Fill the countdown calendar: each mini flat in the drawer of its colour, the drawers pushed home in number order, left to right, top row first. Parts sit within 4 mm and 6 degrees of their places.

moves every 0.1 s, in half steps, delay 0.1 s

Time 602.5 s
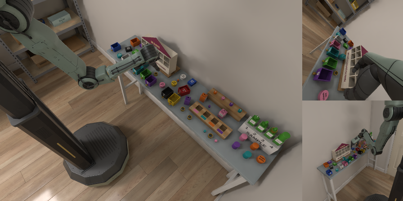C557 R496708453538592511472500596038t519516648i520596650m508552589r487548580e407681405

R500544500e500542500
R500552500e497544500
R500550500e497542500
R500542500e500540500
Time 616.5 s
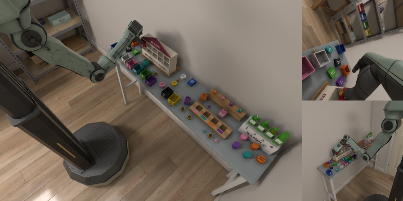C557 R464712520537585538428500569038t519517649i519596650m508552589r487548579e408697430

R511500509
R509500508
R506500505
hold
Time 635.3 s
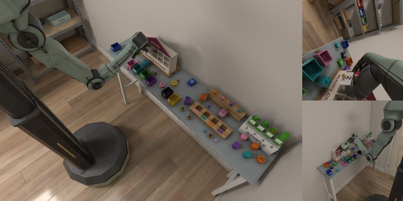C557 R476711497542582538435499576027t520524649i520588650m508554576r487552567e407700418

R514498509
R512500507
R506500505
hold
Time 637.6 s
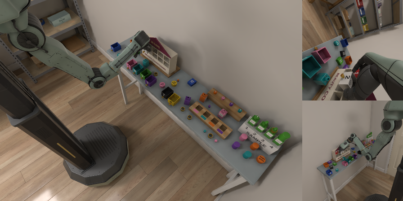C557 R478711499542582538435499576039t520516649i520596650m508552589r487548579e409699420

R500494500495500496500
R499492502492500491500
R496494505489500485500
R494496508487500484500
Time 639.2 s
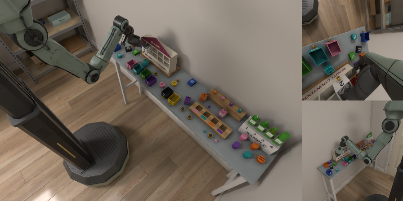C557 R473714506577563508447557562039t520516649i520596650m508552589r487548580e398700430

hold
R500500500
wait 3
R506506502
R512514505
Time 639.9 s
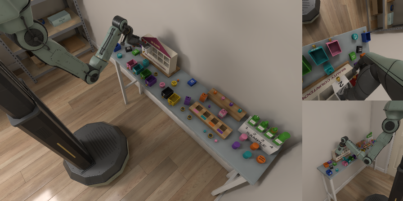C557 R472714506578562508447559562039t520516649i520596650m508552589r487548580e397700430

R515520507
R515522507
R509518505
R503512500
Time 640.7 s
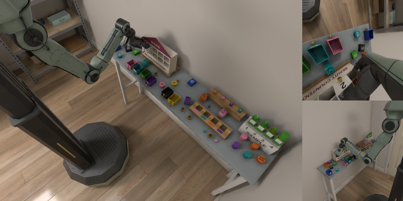C557 R475719508578562508448559562040t519515649i520596650m508552589r487548580e398700430

hold
hold
R503504503t502504500
R506502505
R506502508t502505500
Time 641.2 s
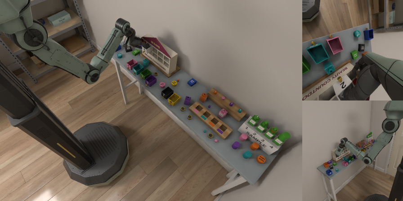C557 R476719508579561508448559562040t519515649i520596650m508552589r487548580e398700430

R505504507t502505500
R503504505
hold
R500502503t502506500
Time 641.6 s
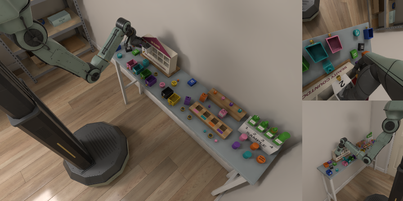C557 R477719509579561507448559562040t519515649i520596650m508552589r487548580e399699431

R497494500
R494484498
R486476491
R480472486t499500500
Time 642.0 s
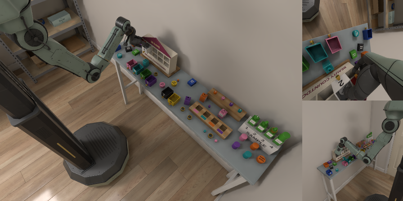C557 R476716509578562508448559562035t521520649i520596650m508552589r487548580e399699432

R482484488t499497500
R488496490t499496500
hold
hold
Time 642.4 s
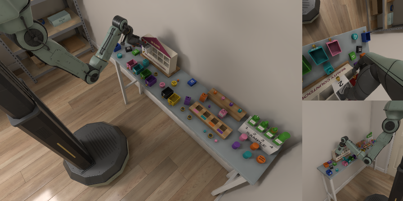C557 R472713506578562508447559562037t520518649i520596650m508552589r487548580e397700430

R500502500
hold
hold
hold
R505506504
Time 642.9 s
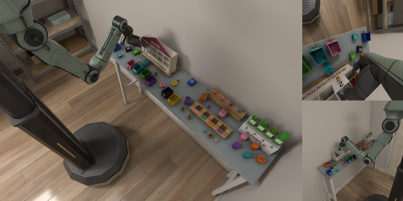C557 R472714506578562508447559562038t520517649i520596650m508552589r487548580e397700430

R508514509
R512520510
R514522509
R509518505
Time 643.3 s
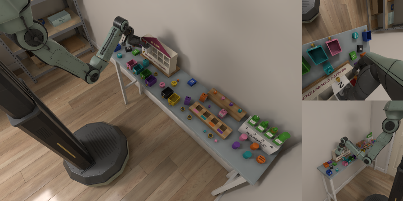C557 R474716508578562508448559562038t520517649i520596650m508552589r487548580e398700431

R503512503
R500506500
hold
Rt501502500
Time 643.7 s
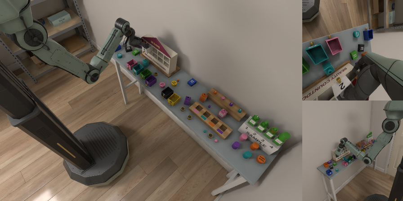C557 R475719509578562508448559562040t519515649i520596650m508552589r487548580e398700430

hold
Rt501503500
R503504500
R506504502t502503500
R507502504t502504500
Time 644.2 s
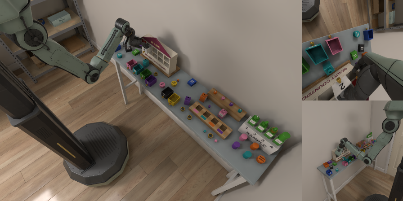C557 R475719509579561508448559562040t518515648i520596650m508552589r487548580e398700430

R507502504
hold
R502502501
R497494500
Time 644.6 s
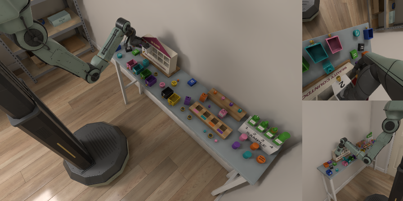C557 R476719509579561507448559562039t519515648i520596650m508552589r487548580e399699431

R494484498t502504501
R488476493
R480472489t500499500
R482484490
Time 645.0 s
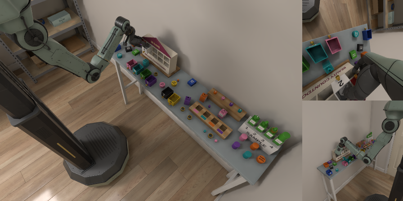C557 R475716508578562508448559562036t521519649i520596650m508552589r487548580e399700431

R489496491
R497502495t499499500
R501502496
R501500498
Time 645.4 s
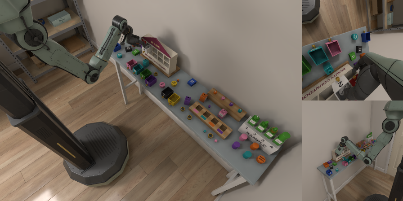C557 R472714507578562508447559562037t520517649i520596650m508552589r487548580e397700430

hold
hold
hold
R498496499503500503500
R498492496506500505500
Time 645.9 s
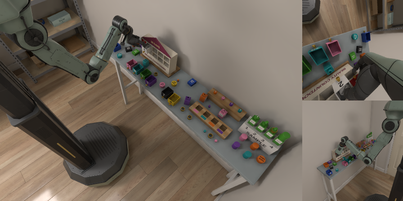C557 R472714506578562508447559562038t519517649i520596650m508552589r487548580e397700430

R495490491512498510500
R490490490519496515500
R489490485522496518500
R487490484523494522500
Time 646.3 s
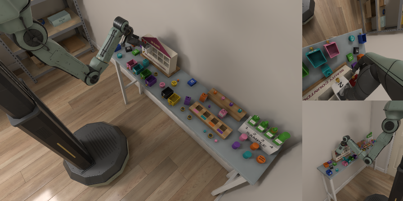C557 R471712505573566515443549566038t519517649i520596650m508552589r487548580e398701427

R486490483525494523500
R486492483523496522500
R487500484522496521500
R489506488520494519500
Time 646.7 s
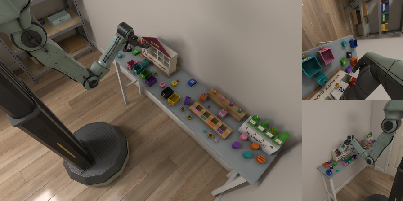C557 R467710502561574530434526570038t519517649i520596650m508552589r487548580e398702421

R492508491518494520500
R495510493514496517500
R498510499513498513500
R502510501510498510500
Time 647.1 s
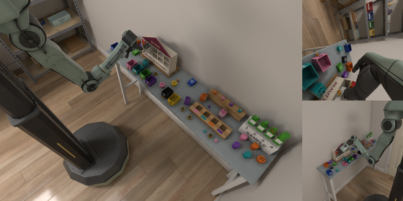C557 R464712501549576542429507570038t519517649i520596650m508552589r487548580e398703417

R505508504
R508506506502500501500
R511496512
R513486513
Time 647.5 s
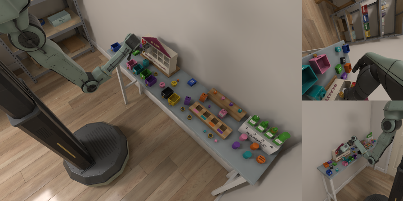C557 R465713502545577546428500569038t519517649i520596650m508552589r487548580e399703417

R509488508
R506496505
R506500505
R509500508
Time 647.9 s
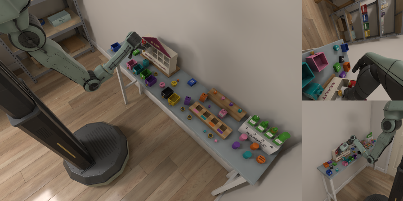C557 R467712504545577546428500569038t519517649i520596650m508552589r487548580e401702418

R512500510
R514500511
R514500511
R512500510
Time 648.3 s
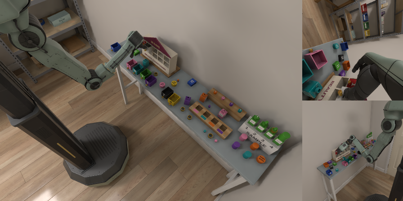C557 R470712506545577546428500570038t519517649i520596650m508552589r487548580e403701420

R512502510
R512502510
R512504510
R512504510
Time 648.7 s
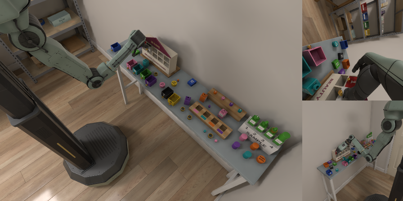C557 R473712508545577546428500569038t519517649i520596650m508552589r487548580e406700422

R511502509
R508502506
R506500505
R503500503
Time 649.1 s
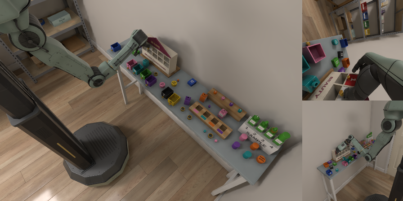C557 R475713510545577546428500570038t519517649i520596650m508552589r487548580e407699423

hold
Rt499499500
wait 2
R491498495t499498500
R482496490499504502500
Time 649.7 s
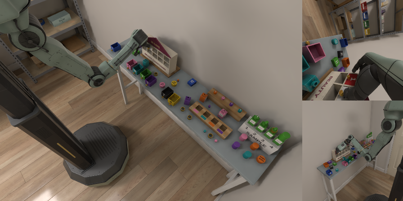C557 R475713510545577546428500570038t520517649i520596650m508552589r487548580e408699423

R474496491497512503500
R468502497495522506500
R471510507494528508500
R479514516492532509500
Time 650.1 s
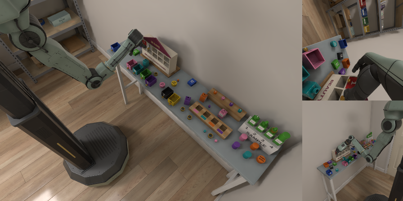C557 R470712508547579540435500576040t519515649i520596650m508552589r487548580e403701421

R485518524494536511500
R487518525494536511500
R485518524494534511500
R485516524497534510500
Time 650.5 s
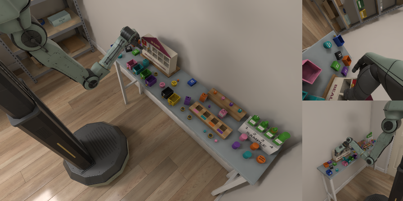C557 R466716512549584523457500590040t519515649i520596650m508552589r487548580e397702422

R485518521498536512500
R485518521498536512500
R485518521498534512500
R486516520500534510500
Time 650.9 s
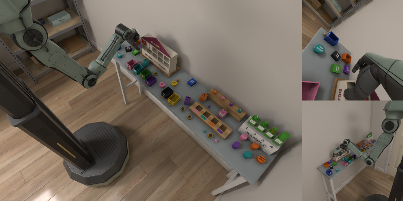C557 R463721516545589508483500599040t519515649i520596650m508552589r487548580e394703425

R488516521501534511500
R488516521501534511500
R489516520501536511500
R491516521501536511500
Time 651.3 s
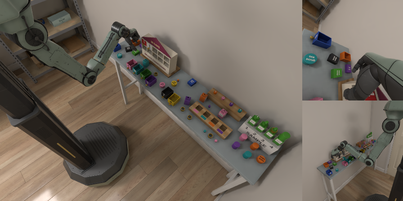C557 R460724520537593497509500600040t519515649i520596650m508552589r487548580e393702428

R493514521504534511500
R495512519504534511500
R496512515504534511500
R500510513505536509500
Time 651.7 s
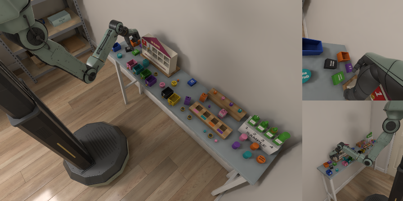C557 R458728525527596489536500593040t519515649i520596650m508552589r487548580e393701432

R500508513506536508500
R501508511508534509500
R504510508508532509500
R505510507506530508500
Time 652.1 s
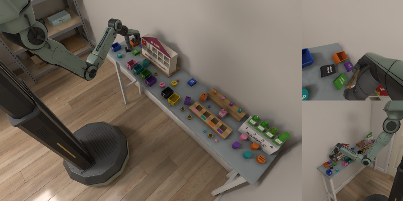C557 R457730527516598488559500581040t519515649i520596650m508552589r487548580e393699436

R503514505505526507500
R503518503505520504500
R502520501503512503500
R502518501
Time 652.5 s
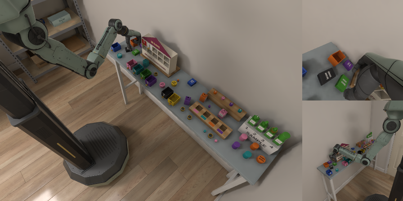C557 R458733529509599490574500567040t519515649i520596650m508552589r487548580e393698438

R500510500500502500500
R500504500
R500500500
hold
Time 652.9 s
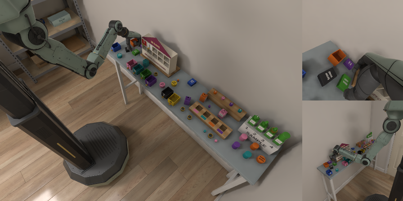C557 R458736529508599490576500565040t519515649i520596650m508552589r487548580e393698438

hold
hold
R500508500
R500516500
R500526500
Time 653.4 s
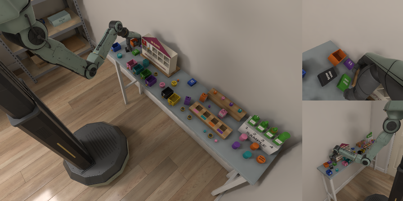C557 R458737529508599490576500565040t519515649i520596650m508552589r487548580e393698438

R501534498
R501534498
R500526500
R500516500
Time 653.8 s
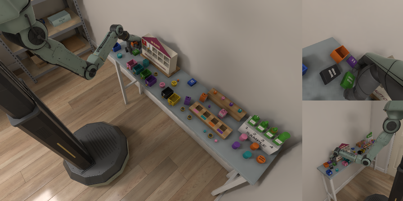C557 R458744529508599490576500565040t519515649i520596650m508552589r487548580e392699437

R500510500
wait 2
R500500500
hold
Rt500502500i499498500
Rt500505500i499495500
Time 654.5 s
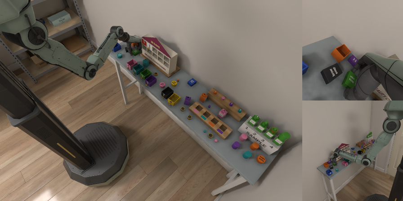C557 R458746529508599490576500565040t519515649i520596650m508552589r487548580e392699436

hold
Rt500504500i500494500
Rt500504500i500494500
Rt500504500i500494500
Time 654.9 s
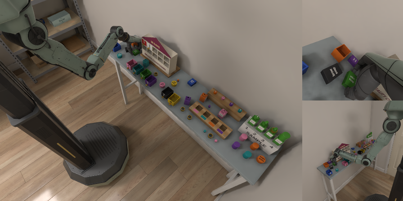C557 R458746529508599490576500565032t519520649i519591650m508552589r487548580e392699436

Rt501504500i501493500
Rt501502499i501496499
Rt501506499i501493499m500500498r500500498
Rt501511498i501490498m500500496r500500496
R500498500
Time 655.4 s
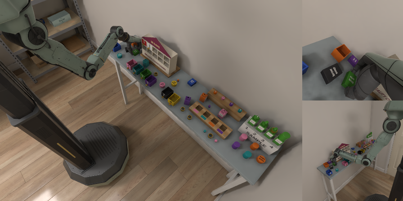C557 R458746529508599490576500565029t519521649i520586650m508552588r487548579e392699436

R500490500t500512498i501489498m500500496r500500496
R497478497m500500496r500500497
R486466489m500500496r500500497
R475458477498498499500t501511499m500500496r500501497
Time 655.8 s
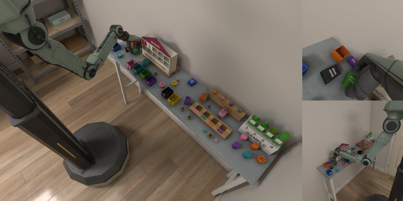C557 R458743528509599490576500565028t519522648i519586650m508552583r487548574e392699436

R477458450
R487464422498498499500m500500496r500501497
R505468409
R522470407500500500500m500501497r500501497
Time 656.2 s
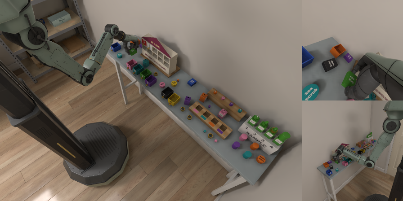C557 R454734515510599490575499566028t519522649i519586650m508552578r487550570e388703429

R532476407
R538482407499502502500
R542486408m500501499r500501499
R547488412
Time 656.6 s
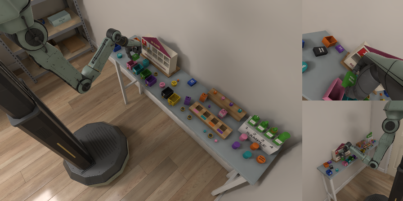C557 R462728493510599490575499566028t519522649i519586650m508553576r487551568e386706416

R554492412499502502500
R557496415
R554502422
R548506433
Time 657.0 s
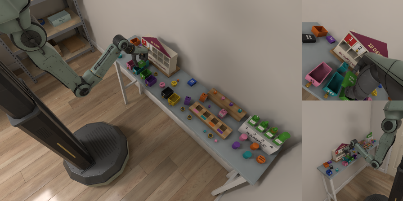C557 R474727474509599490576500565029t519522649i519586650m508554575r487551567e387707411

R538512448500502500500
R528518463
R517518480
R508514491
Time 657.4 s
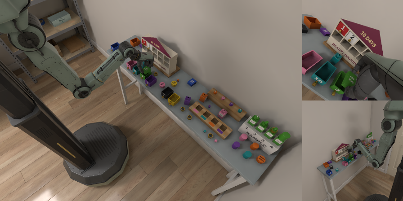C557 R480730466508599491576500565029t519522649i519586650m508554575r487551567e387707409

R503508497
hold
hold
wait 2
R498502506
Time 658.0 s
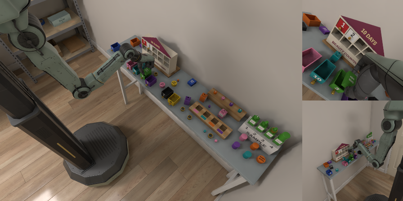C557 R481732465509599490576500565029t519522649i519586650m508554575r487551567e387707408

R495506509
R494508513
R493508515
R494506513
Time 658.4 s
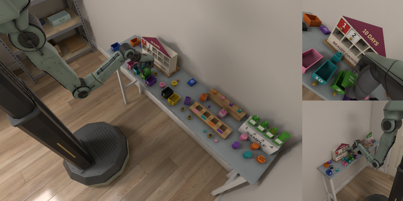C557 R480733467509599490576500565029t519522649i519586650m508554575r487551567e386707409

R495504509
R497506503
R500508500
R500512500
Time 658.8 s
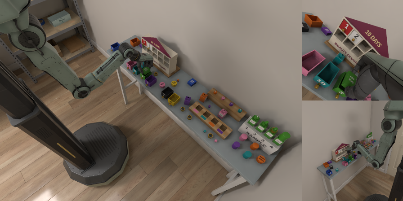C557 R479734469509599490576500565029t519522649i519586650m508554575r487551567e386707409

R500516500
R500516500
R500510500
hold
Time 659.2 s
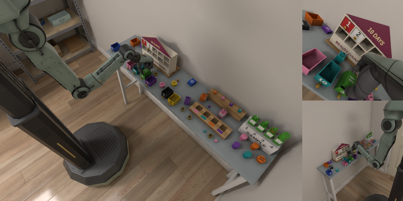C557 R479737469508599490576500565029t519522649i519586650m508554575r487551567e385707408

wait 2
Rt500506499i501494499
R500502500t500501500i500499500
Rt500499500i500501500
hold
